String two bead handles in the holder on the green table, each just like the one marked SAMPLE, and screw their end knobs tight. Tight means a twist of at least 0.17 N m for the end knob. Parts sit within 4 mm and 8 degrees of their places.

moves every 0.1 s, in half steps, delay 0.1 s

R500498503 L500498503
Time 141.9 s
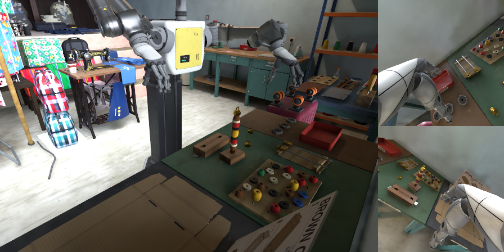C526 R472555447500600500571500430104t509490633i525612635m507613635r489613631e399455510 L605562493500600500429500570104t509510633i525388635m506387635r489387631e625516593

L500494503
L500490503
L500486503
L499486504
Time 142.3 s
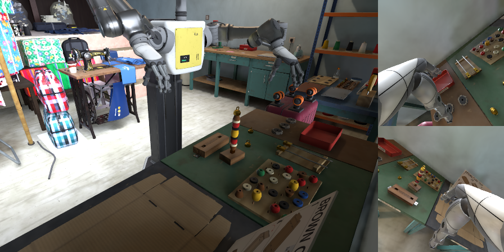C526 R472555447500600500571500430104t509490633i525612635m507613635r489613631e399455510 L605561493500600500429500570104t509510633i525388635m506387635r489387631e625516593

L499488504
hold
hold
L500498503
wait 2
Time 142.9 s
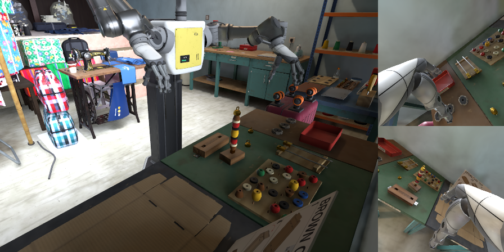C526 R472555447500600500571500430104t509490633i525612635m507613635r489613631e399455510 L605559493500600500429500570104t509510633i525388635m506387635r489387631e625515593

L500496506
hold
hold
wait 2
B502495499
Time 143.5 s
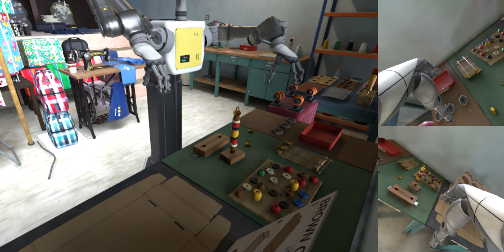C526 R472555447500600500571500430104t509490633i525612635m507613635r489613631e399455510 L605559493500600500429500570104t509510633i525388635m506387635r489387631e625515593

B504487498
B507478497
B510471496
B512463495
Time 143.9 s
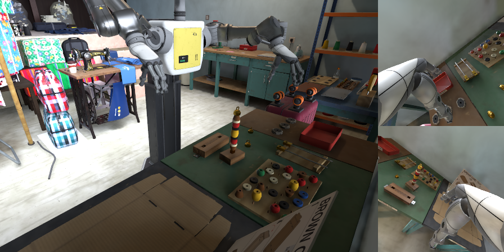C526 R469554442500600500571500429104t509490633i525612635m507613635r489613631e396455506 L602559487500600500429500571104t509510633i525388635m506387635r489387631e623515588

B514455494
R496498502 B517448493
B519442492
B520438491
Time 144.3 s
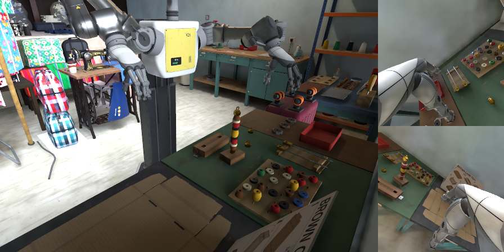C526 R456554424500600500569500428104t509490633i525612635m507613635r489613631e386455491 L590559467500600500431500572104t509510633i525388635m506387635r489387631e614515569

B521435490
B522432490
B522430490
B522431490
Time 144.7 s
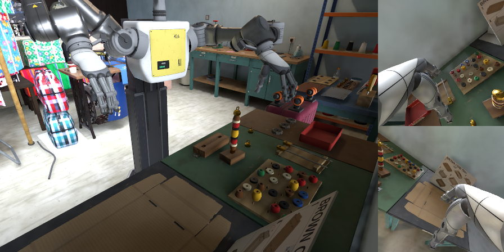C526 R440555402500600500568500426104t509490633i525612635m507613635r489613631e370456468 L576559441500600500432500574104t509510633i525388635m506387635r489387631e600515540

B522432490
B521434491
B520437491
B519442491
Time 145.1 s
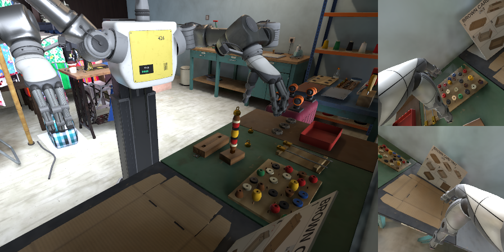C526 R419555373500600501565500424104t509490633i525612635m507613635r489613631e353455445 L555559409500600500435500576104t509510633i525388635m506387635r489387631e585515511

B517447492
B515453494
B513460495
B511468495
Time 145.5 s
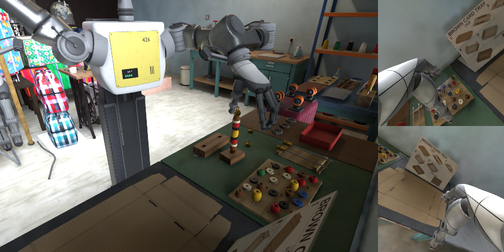C526 R404555355500600501564500423104t509490633i525612635m507613635r489613631e339455427 L541559388500600501436500577104t509510633i525388635m506387635r489387631e572515488

B508477496
B505485498
hold
hold
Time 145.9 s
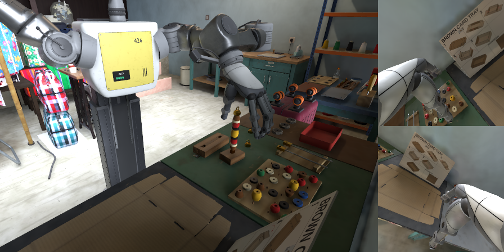C526 R397555347500600501563500422104t509490633i525612635m507613635r489613631e332455419 L535559379500600501437500578104t509510633i525388635m506387635r489387631e566515477

hold
hold
hold
hold
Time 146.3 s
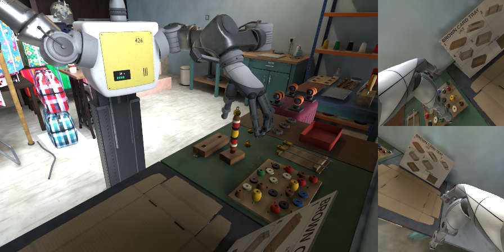C526 R398554348500600500563500422104t509490633i525612635m507613635r489613631e332455419 L535559379500600500437500578104t509510633i525388635m506387635r489387631e566515476

hold
hold
hold
hold
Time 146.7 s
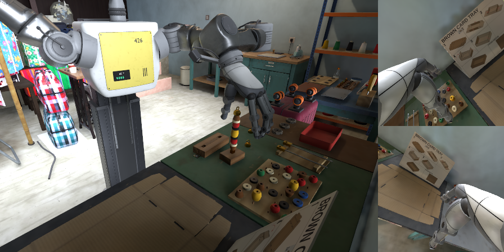C526 R398555347500600500563500422104t509490633i525612635m507613635r489613631e332455418 L535559379500600500437500578104t509510633i525388635m506387635r489387631e566515476

L499498502
Re501510503 Le498506496
Re500518510 L501496503e497510498
R499496504e500522514 Le497512498
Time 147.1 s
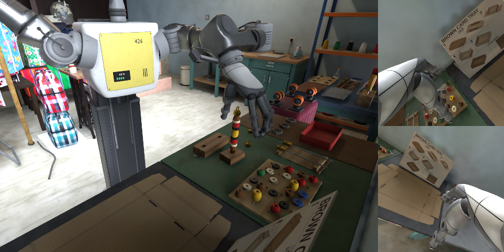C526 R398555347500600501563500422104t509490633i525612635m507613635r489613631e332456419 L535559379500600500437500578104t509510633i525388635m506387635r489387631e565515476

Re500524514 Le497512498
Re500528514 Le497516498
Re500532514 Le495518497
Re500534517 Le495518497
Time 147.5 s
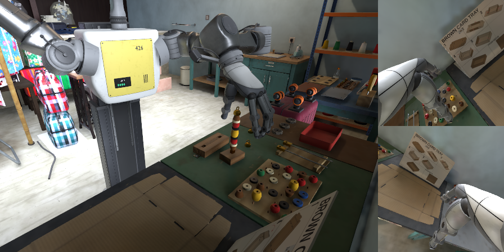C526 R398555348500600500563500422104t509490633i525612635m507613635r489613631e331461423 L535559379500600500437500578104t509510633i525388635m506387635r489387631e565518476

R501496503e500536517 Le495518497
Re503536517 Le494518498
Re503536517 Le494520498
Re503540514 Le493520496
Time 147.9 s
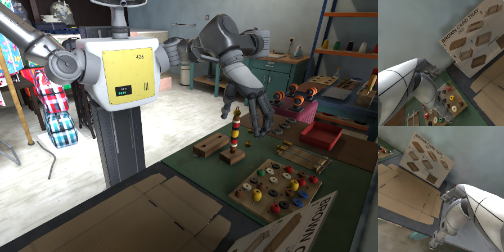C526 R398554347500600500563500422104t509490633i525612635m507613635r489613631e331468428 L535559379500600500437500578104t509510633i525388635m506387635r489387631e564521476

Re498542511 Le493520496
Re496542507 Le493520496
R501498503e493540503 Le493518496
Re494536501 L499500504e495516497
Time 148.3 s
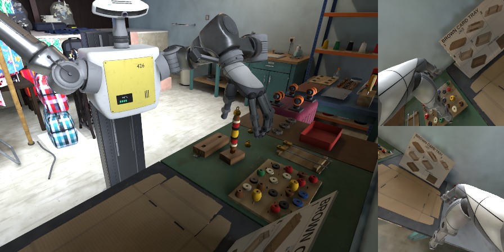C526 R398554347500600500563500422104t509490633i525612635m507613635r489613631e330477431 L535559379500600500437500578104t509510633i525388635m506387635r489387631e563525476

R499500504e497528501 Le495512497
Re498522499 Le495510497
L501500503
R501500503
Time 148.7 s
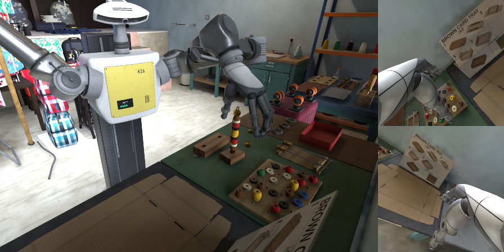C526 R398555348500600500563500422104t509490633i525612635m507613635r489613631e329483433 L535559379500600500437500578104t509510633i525388635m506387635r489387631e562527476

hold
hold
hold
hold
E512497
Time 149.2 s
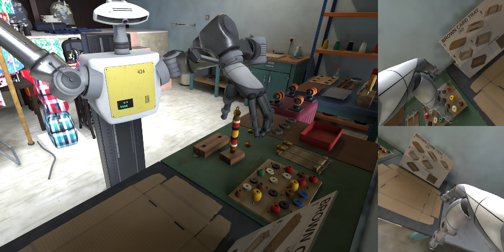C526 R398555347500600500563500422104t509490633i525612635m507613635r489613631e329483432 L535559379500600500437500578104t509510633i525388635m506387635r489387631e562528476

E538491
L501498503 E571483
E596476
E603474
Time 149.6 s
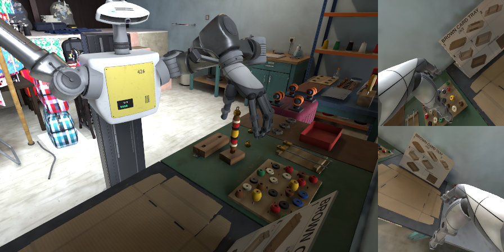C526 R398555347500600500563500422104t509490633i525612635m507613635r489613631e329483432 L535559379500600500437500578104t509510633i525388635m506387635r489387631e562528476

E588478
E557486
hold
hold
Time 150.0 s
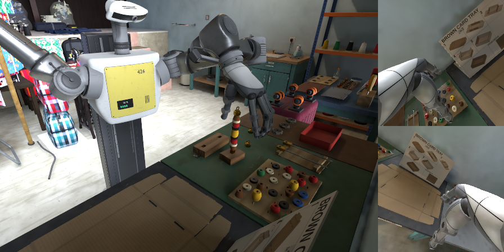C526 R398555347500600500563500422104t509490633i525612635m507613635r489613631e329483432 L535559379500600500437500578104t509510633i525388635m506387635r489387631e562528476

hold
hold
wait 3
B498505497
B496514493
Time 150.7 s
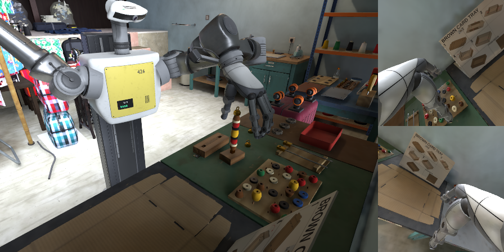C526 R398555347500600500563500422104t509490633i525612635m507613635r489613631e329483432 L535559379500600500437500578104t509510633i525388635m506387635r489387631e562528476

B493525488
B490535484
B487543479
B486551475
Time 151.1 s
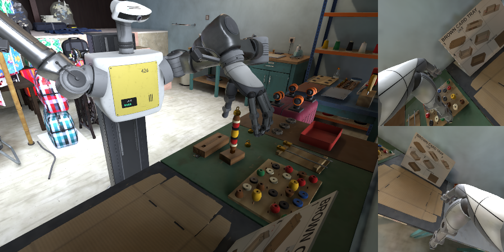C526 R398555356500600501561500421104t509490633i525612635m507613635r489613631e332483444 L536559383500600500439500579104t509510633i525388635m506387635r489387631e567528480

B484557472
B483562470
B482567468
B482570466
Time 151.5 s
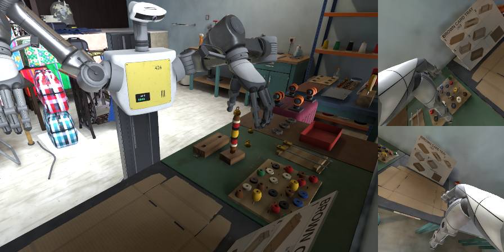C526 R401555377500600501554500416104t509490633i525612635m507613635r489613631e342483470 L541559394500600500446500584104t509510633i525388635m506387635r489387631e578528487

B481570466
B481569467
B482566468
B483563469
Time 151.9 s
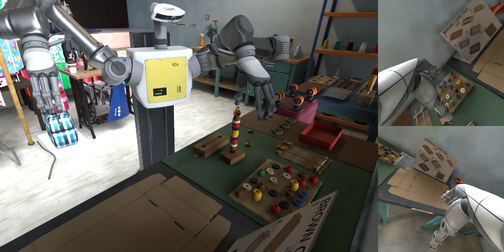C526 R406555401500600500547500412104t509490633i525612635m507613635r489613631e356483501 L547559405500600500453500588104t509510633i525388635m506387635r489387631e594528496

B484557472
B486550476
B488543479
B490534483
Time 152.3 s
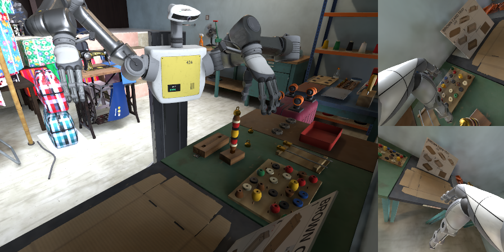C526 R413554426500600500539500408104t509490633i525612635m507613635r489613631e371483526 L554559417500600500461500592104t509510633i525388635m506387635r489387631e607528502

B493524488
B496514493
hold
hold
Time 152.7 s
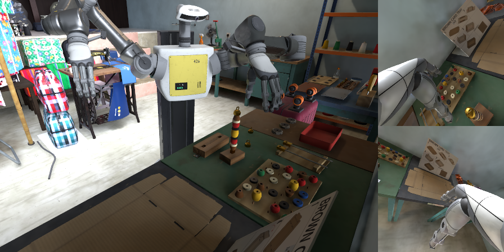C526 R417554435500600500535500406104t509490633i525612635m507613635r489613631e379483537 L557559422500600500465500594104t509510633i525388635m506387635r489387631e613528504

hold
hold
hold
hold
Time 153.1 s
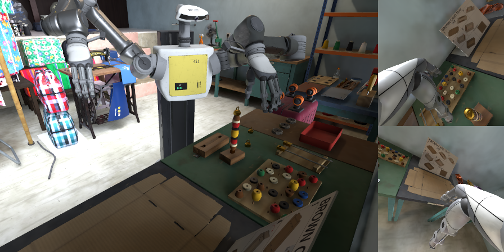C526 R416555435500600500535500406104t509490633i525612635m507613635r489613631e379483538 L556559421500600500465500594104t509510633i525388635m506387635r489387631e614528504

hold
hold
E499500
E486499
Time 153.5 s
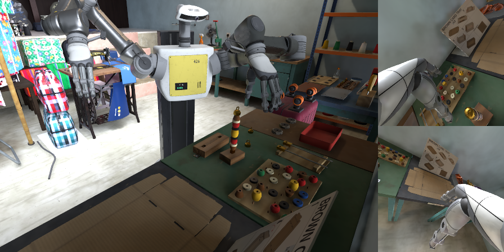C526 R417555436500600500535500406104t509490633i525612635m507613635r489613631e379483538 L557559421500600500465500594104t509510633i525388635m506387635r489387631e614528504

E460498
E433496
E420496
E431496
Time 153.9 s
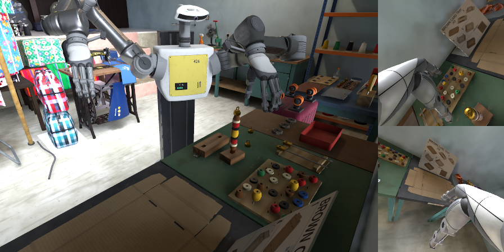C526 R417555436500600500535500406104t509490633i525612635m507613635r489613631e379483538 L557559421500600500465500594104t509510633i525388635m506387635r489387631e614528504

hold
hold
hold
hold
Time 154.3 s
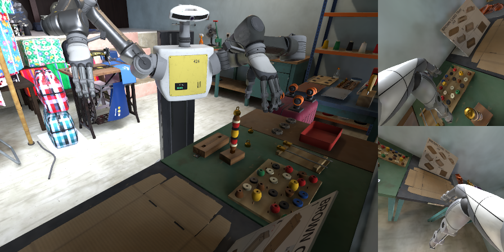C526 R417555436500600500535500406104t509490633i525612635m507613635r489613631e379483538 L557559421500600500465500594104t509510633i525388635m506387635r489387631e614528504

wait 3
Lm500501500
Li498500500m499513501r500507501
Li495500500m499546486r499535497
Li493500500m499558464r500565471
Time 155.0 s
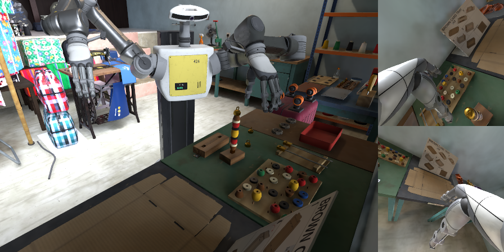C526 R417555436500600500535500406104t509490633i525612635m507613635r489613631e379483538 L557559421500600500465500594104t509510633i525388635m506390636r489388631e614528504

Li494500500m501548451r500559448
Li496500500m501522462r503532446
Lm501506483r501507467
Lm501502492
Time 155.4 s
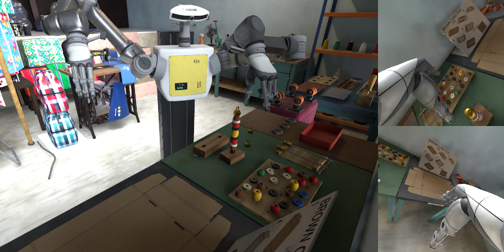C526 R417555436500600500535500406104t509490633i525612635m507613635r489613631e379483538 L557559421500600500465500594074t509510633i517388634m506452589r489456584e614528504

Lm500500495r500500496
L503494504499502502500t501495501i500503501
L505488504501504503500t501492501i500506501
L512490508501508507500t502489500i500509500
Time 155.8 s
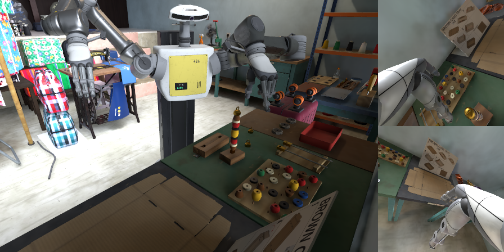C526 R417555436500600500535500406104t509490633i525612635m507613635r489613631e379483538 L557559421500600500465500594071t509509633i516390635m507453581r489456571e614528505

L523498511502514510500t502489500i500510500
L538514518504520515500t502490500i500509500
L548530521504524520500t502491500i500510500
L551542522505528522500t502490500i500511500
